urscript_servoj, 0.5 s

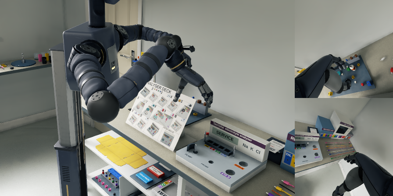R joints 68 61 -46 126 64 -95 53, 486 -255 459, 0 0 -100, 100 0 0, 96, tips 15 -12 123, 21 106 124, 4 106 125, -13 107 122, -28 104 102. L joints 50 83 -54 127 48 -99 102, 424 438 344, 0 0 -100, -47 -88 0, 45, tips 15 -17 124, 24 -77 125, 6 -77 125, -10 -40 66, -22 -39 60. Torso joints 918. Base. Camera 491 -1295 894, -15 91 -39, 98 17 3
servoj([1.1939, 1.0723, -0.8109, 2.2010, 1.1158, -1.6630, 0.9302]) # right
rq_move(0) # right
set_thumb([0.015, -0.012, 0.123]) # right
set_index([0.021, 0.106, 0.124]) # right
set_middle([0.004, 0.106, 0.125]) # right
set_ring([-0.013, 0.107, 0.122]) # right
set_little([-0.028, 0.104, 0.102]) # right
servoj([0.8790, 1.4444, -0.9445, 2.2242, 0.8390, -1.7288, 1.7839]) # left
rq_move(134) # left
set_thumb([0.015, -0.017, 0.124]) # left
set_index([0.024, -0.077, 0.125]) # left
set_middle([0.006, -0.077, 0.125]) # left
set_ring([-0.010, -0.040, 0.066]) # left
set_little([-0.022, -0.039, 0.060]) # left
set_torso([0.918])
set_base([0.000, 0.000, 0.0000])

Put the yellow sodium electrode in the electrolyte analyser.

servoj([0.6841, 1.7237, -1.1029, 2.1753, 0.8835, -1.5335, 2.2215]) # left
set_index([0.024, -0.078, 0.125]) # left
set_middle([0.007, -0.077, 0.125]) # left
set_ring([-0.010, -0.041, 0.066]) # left
set_little([-0.021, -0.039, 0.060]) # left
set_base([0.000, 0.000, 0.0004])
